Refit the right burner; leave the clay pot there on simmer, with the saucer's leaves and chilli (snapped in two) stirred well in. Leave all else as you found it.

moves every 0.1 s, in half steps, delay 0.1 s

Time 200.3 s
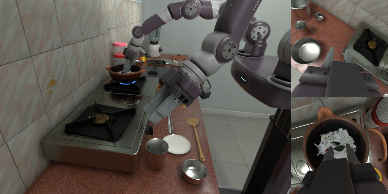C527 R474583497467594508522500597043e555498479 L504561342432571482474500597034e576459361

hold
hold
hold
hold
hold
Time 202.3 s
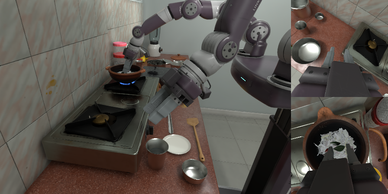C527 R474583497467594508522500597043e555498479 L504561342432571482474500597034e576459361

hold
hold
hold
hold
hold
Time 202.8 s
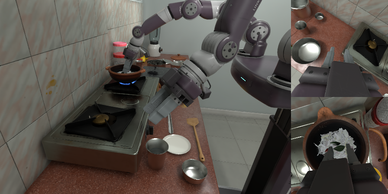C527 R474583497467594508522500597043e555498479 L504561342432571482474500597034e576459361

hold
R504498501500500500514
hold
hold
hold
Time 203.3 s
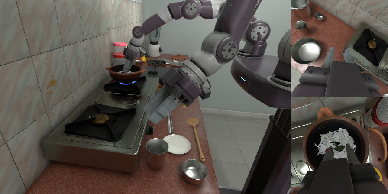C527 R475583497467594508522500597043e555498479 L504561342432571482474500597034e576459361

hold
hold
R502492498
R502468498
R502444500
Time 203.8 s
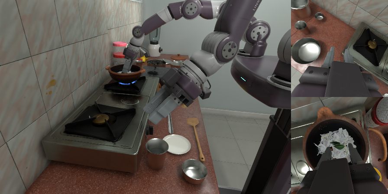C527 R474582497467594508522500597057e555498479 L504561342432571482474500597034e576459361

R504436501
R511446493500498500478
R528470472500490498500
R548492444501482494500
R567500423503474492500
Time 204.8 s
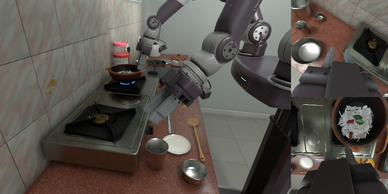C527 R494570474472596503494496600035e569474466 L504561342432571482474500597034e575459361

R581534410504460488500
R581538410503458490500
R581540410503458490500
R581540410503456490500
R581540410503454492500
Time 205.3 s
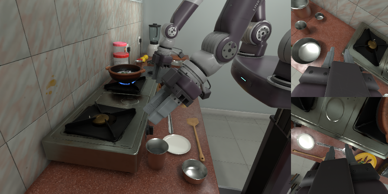C527 R518580447481598498456493589035e575471455 L504561342432571482474500597034e575459361

R583540411503454492500
R581538412503452492500
R581538410503450492500
R581540410503448490500
R581542412503448490500
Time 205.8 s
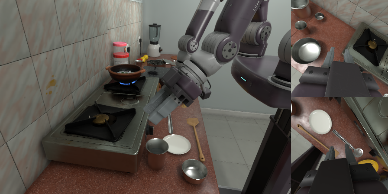C527 R539590423489599496422494562035e579473440 L504561342432571482474500597034e575459361

R579546414503448492500
R574556422503450492500
R559576440505456493500
R540590461503464494500
R521582481501476494500
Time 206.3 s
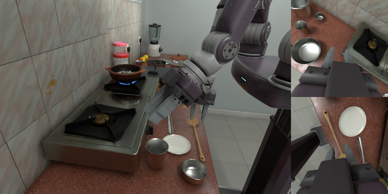C527 R558605402497600499402498521035e582484423 L504561342432571482474500597034e575459361

R509562495501486496500
R504534501
hold
hold
hold
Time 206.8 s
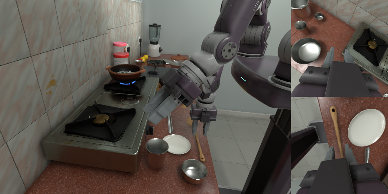C527 R560619399501600500400501509035e580496417 L504561342432571482474500597034e575459361

hold
hold
hold
hold
hold
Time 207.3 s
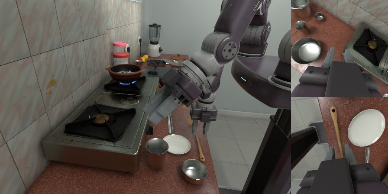C527 R560619399501600500400501509035e580496417 L504561342432571482474500597034e575459361

hold
hold
hold
hold
hold
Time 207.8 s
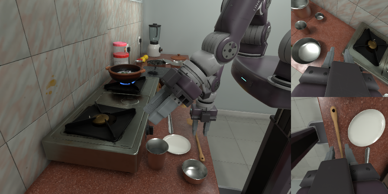C527 R560619399500600500400501509035e580496417 L504561342432571482474500597034e575459361

hold
hold
hold
hold
hold
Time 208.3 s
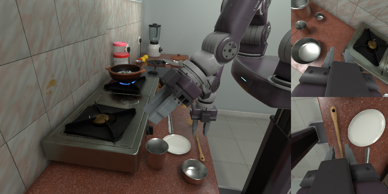C527 R560619399500600500400501509035e580496417 L504561342432571482474500597034e575459361

hold
hold
hold
hold
hold
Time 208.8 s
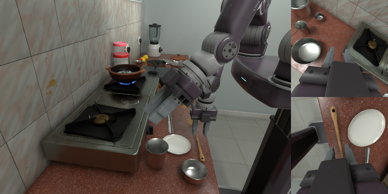C527 R560619399500600500400501509035e580496417 L504561342432571482474500597034e575459361

hold
hold
hold
hold
hold
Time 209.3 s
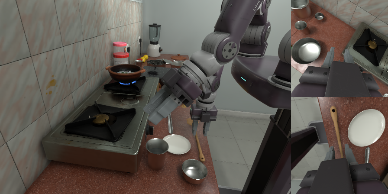C527 R560619399500600500400501509035e580496417 L504561342432571482474500597034e575459361

hold
hold
hold
hold
hold
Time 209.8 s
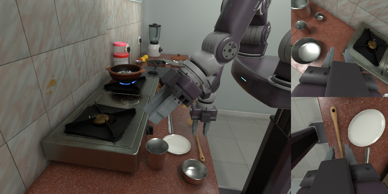C527 R560619399500600500400501509035e580496417 L504561342432571482474500597034e575459361

hold
hold
hold
hold
hold
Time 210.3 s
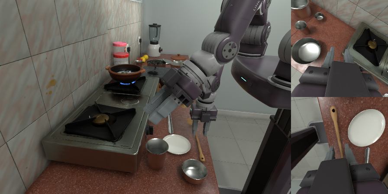C527 R560619399500600500400501509035e580496417 L504561342432571482474500597034e575459361

hold
hold
hold
hold
hold
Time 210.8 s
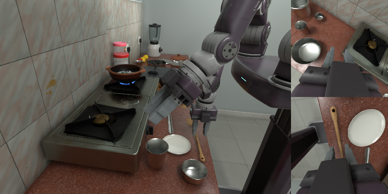C527 R560619399500600500400501509035e580496417 L504561342432571482474500597034e575459361

hold
hold
hold
hold
hold
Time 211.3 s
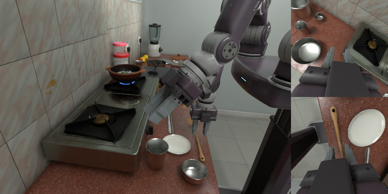C527 R560619399500600500400501509035e580496417 L504561342432571482474500597034e575459361

hold
hold
hold
hold
hold
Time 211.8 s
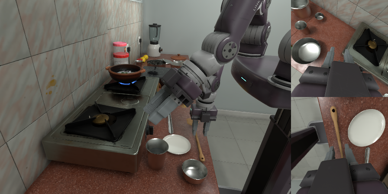C527 R560619399500600500400501509035e580496417 L504561342432571482474500597034e575459361

hold
hold
hold
hold
hold
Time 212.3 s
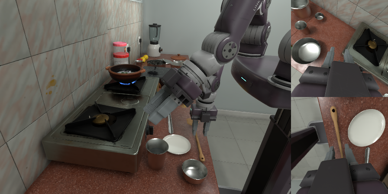C527 R560619399500600500400501509035e580496417 L504561342432571482474500597034e575459361

hold
hold
hold
hold
hold
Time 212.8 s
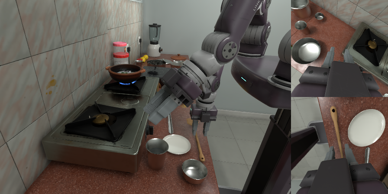C527 R560619399500600500400501509035e580496417 L504561342432571482474500597034e575459361

hold
hold
hold
hold
hold
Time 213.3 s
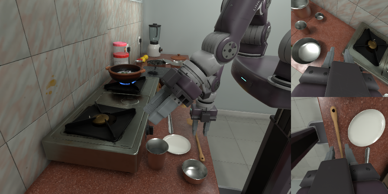C527 R560619399500600500400501509035e580496417 L504561342432571482474500597034e575459361

hold
hold
hold
hold
hold
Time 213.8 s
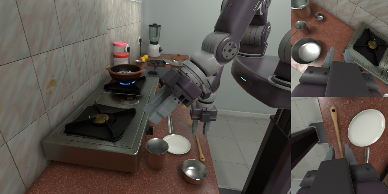C527 R560619399500600500400501509035e580496417 L504561342432571482474500597034e575459361

hold
hold
hold
hold
hold
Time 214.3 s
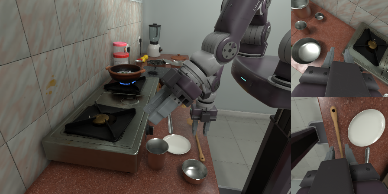C527 R560619399500600500400501509035e580496417 L504561342432571482474500597034e575459361

hold
hold
hold
hold
hold
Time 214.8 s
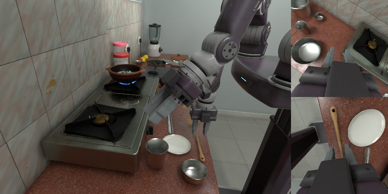C527 R560619399500600500400501509035e580496417 L504561342432571482474500597034e575459361

hold
hold
hold
hold
hold
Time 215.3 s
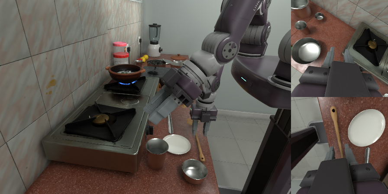C527 R560619399500600500400501509035e580496417 L504561342432571482474500597034e575459361

hold
hold
hold
hold
hold
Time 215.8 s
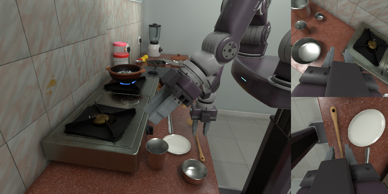C527 R560619399500600500400501509035e580496417 L504561342432571482474500597034e575459361

hold
hold
hold
hold
hold
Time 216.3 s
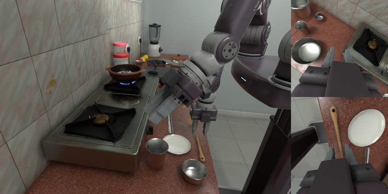C527 R560619399500600500400501509035e580496417 L504561342432571482474500597034e575459361

hold
hold
hold
hold
hold
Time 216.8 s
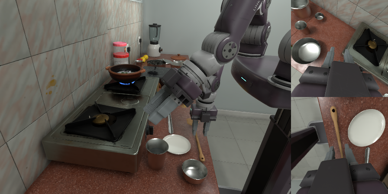C527 R560619399500600500400501509035e580496417 L504561342432571482474500597034e575459361

hold
hold
hold
hold
hold
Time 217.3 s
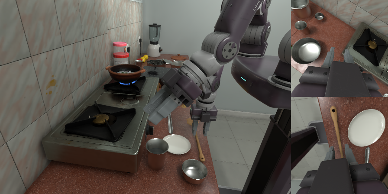C527 R560619399500600500400501509035e580496417 L504561342432571482474500597034e575459361

hold
hold
hold
hold
hold
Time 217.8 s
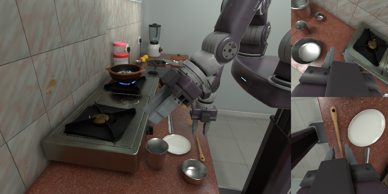C527 R560619399500600500400501509035e580496417 L504561342432571482474500597034e575459361

hold
hold
hold
hold
hold
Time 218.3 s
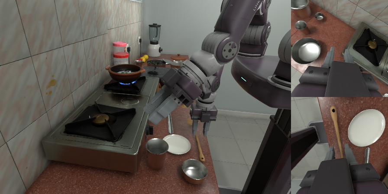C527 R560619399500600500400501509035e580496417 L504561342432571482474500597034e575459361

hold
hold
hold
hold
hold
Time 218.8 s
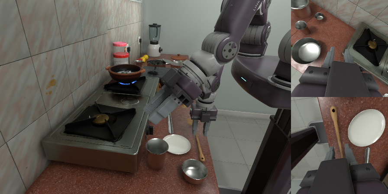C527 R560619399500600500400501509035e580496417 L504561342432571482474500597034e575459361

hold
hold
hold
hold
hold
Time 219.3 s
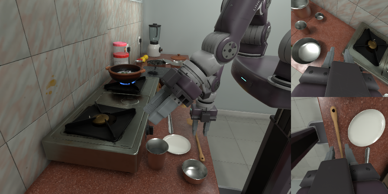C527 R560619399500600500400501509035e580496417 L504561342432571482474500597034e575459361

hold
hold
hold
hold
hold
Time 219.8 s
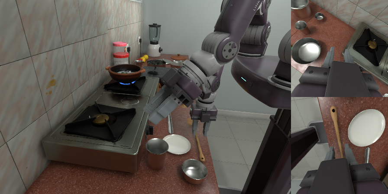C527 R560619399500600500400501509035e580496417 L504561342432571482474500597034e575459361

hold
hold
hold
hold
hold
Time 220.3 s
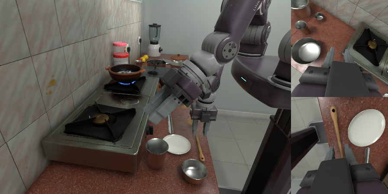C527 R560619399500600500400501509035e580496417 L504561342432571482474500597034e575459361

hold
hold
hold
hold
hold
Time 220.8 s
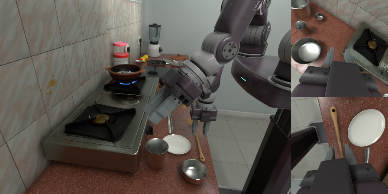C527 R560619399500600500400501509035e580496417 L504561342432571482474500597034e575459361

hold
hold
hold
hold
hold
